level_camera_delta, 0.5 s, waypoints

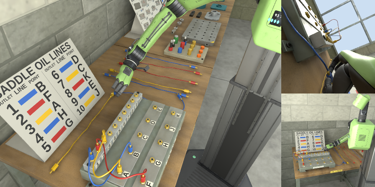R -97 658 748, -53 80 -27, -2 -33 -94, 2, tips 17 35 106, 20 59 107, 6 45 62, -10 43 56. Base. Camera 706, 2 65 76, 100 -3 0

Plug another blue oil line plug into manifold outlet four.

R497437382491517497498t503516491i502485491m500500500r500500500 B500500500
